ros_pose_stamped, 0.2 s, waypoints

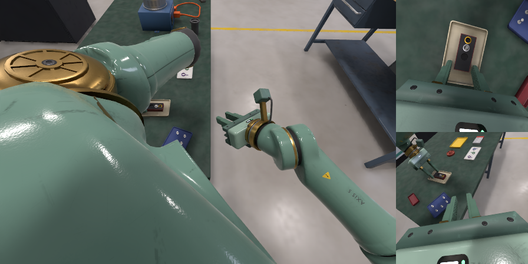R 349 233 155, 7 84 -53, 100 -9 -1, 22. L 208 546 25, 33 -27 -90, -61 -79 1, 46. Camera 118 55 532, 32 42 -85, 80 -60 0
right_pose: {position: {x: 0.3489, y: 0.2334, z: 0.1554}, orientation: {x: -0.648, y: -0.589, z: -0.355, w: 0.327}}
right_gripper: {position: 0.0222}
left_pose: {position: {x: 0.2079, y: 0.5461, z: 0.0252}, orientation: {x: 0.923, y: -0.316, z: 0.205, w: 0.074}}
left_gripper: {position: 0.0460}

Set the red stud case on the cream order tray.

right_pose: {position: {x: 0.3490, y: 0.2334, z: 0.1553}, orientation: {x: -0.648, y: -0.589, z: -0.355, w: 0.327}}
left_pose: {position: {x: 0.2068, y: 0.5461, z: 0.0282}, orientation: {x: 0.923, y: -0.316, z: 0.205, w: 0.074}}
